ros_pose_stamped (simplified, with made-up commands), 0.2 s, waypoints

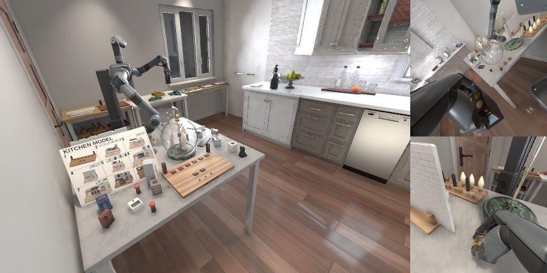R 79 -590 893, -38 -30 -87, -45 89 -11, 2, tips 17 33 123, 24 58 124, 6 45 64, -14 43 56. L 512 250 1244, 1 -1 -100, -10 99 -1, 45, tips 16 -15 124, 26 -76 125, 6 -76 125, -14 -43 57. Base. Camera 117 -1878 1524, 32 83 -45, 92 -39 -5
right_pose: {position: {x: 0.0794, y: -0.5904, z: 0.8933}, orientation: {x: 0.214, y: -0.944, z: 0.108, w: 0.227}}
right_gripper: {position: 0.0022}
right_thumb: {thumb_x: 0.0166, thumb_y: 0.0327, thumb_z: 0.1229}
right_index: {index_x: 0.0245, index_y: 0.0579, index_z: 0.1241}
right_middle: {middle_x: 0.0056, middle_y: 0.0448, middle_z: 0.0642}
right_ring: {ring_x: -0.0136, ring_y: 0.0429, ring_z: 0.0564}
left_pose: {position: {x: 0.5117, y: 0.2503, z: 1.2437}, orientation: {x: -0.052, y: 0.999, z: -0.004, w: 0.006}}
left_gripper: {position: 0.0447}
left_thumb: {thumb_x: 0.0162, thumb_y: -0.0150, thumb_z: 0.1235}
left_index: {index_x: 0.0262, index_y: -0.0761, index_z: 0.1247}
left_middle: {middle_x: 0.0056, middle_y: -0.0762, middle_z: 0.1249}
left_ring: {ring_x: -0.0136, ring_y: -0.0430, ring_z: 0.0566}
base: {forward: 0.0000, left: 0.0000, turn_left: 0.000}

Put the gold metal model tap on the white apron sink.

right_pose: {position: {x: 0.0795, y: -0.5906, z: 0.8899}, orientation: {x: 0.214, y: -0.944, z: 0.109, w: 0.227}}
right_gripper: {position: 0.0000}
right_thumb: {thumb_x: 0.0178, thumb_y: 0.0379, thumb_z: 0.1212}
right_index: {index_x: 0.0235, index_y: 0.0531, index_z: 0.1224}
right_ring: {ring_x: -0.0134, ring_y: 0.0421, ring_z: 0.0571}
left_pose: {position: {x: 0.5116, y: 0.2501, z: 1.2443}, orientation: {x: -0.052, y: 0.999, z: -0.004, w: 0.006}}
left_gripper: {position: 0.0299}
left_thumb: {thumb_x: 0.0180, thumb_y: -0.0370, thumb_z: 0.1196}
left_index: {index_x: 0.0262, index_y: -0.0662, index_z: 0.1235}
left_middle: {middle_x: 0.0056, middle_y: -0.0648, middle_z: 0.1215}
left_ring: {ring_x: -0.0134, ring_y: -0.0426, ring_z: 0.0566}
